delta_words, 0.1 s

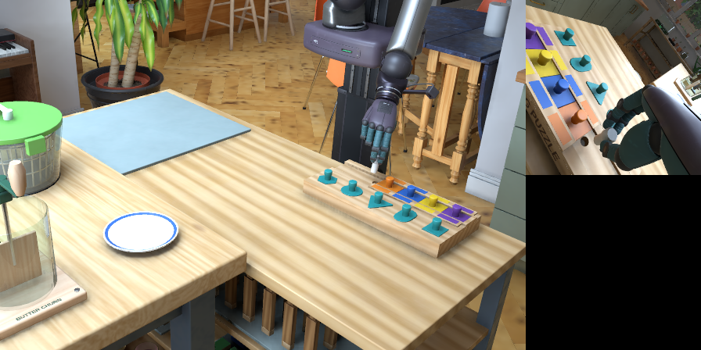R 309 652 1388, -14 98 -13, -27 -16 -95, 14, tips 15 31 124, 23 60 126, 6 60 125, -10 42 56, -22 41 51. Base. Camera 751, 2 46 89, 100 -4 0

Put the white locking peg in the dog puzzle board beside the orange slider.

R right 6 down 19 near 5 ccw 1 close 13t500510497i499495498m500495498r500500500l501500500 B500500500
